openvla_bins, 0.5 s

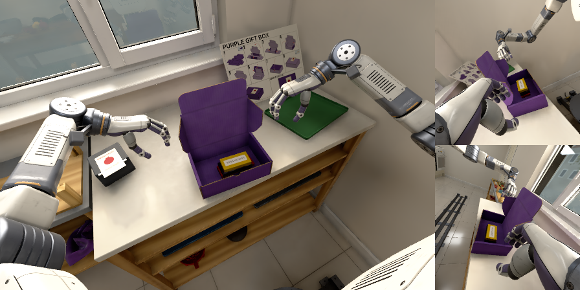R 221 -91 637, -14 84 52, -99 -12 -8, 50, tips 15 14 125, 21 79 126, 4 80 125, -13 80 122, -28 82 109. L -178 9 581, 45 67 60, -81 58 -4, 50, tips 16 -14 124, 21 -79 125, 4 -79 125, -12 -80 122, -28 -82 109. Base. Camera 1440, -9 -69 -72

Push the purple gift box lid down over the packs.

108 99 149 124 81 98 134 128 128 128 128 128 128 128 128 128 128 128 128 128 128 128 128 128 128 128 128 128 133 128 128 128 128 128 128 128 128 128 128 128 128 128 128 128 128 128 128
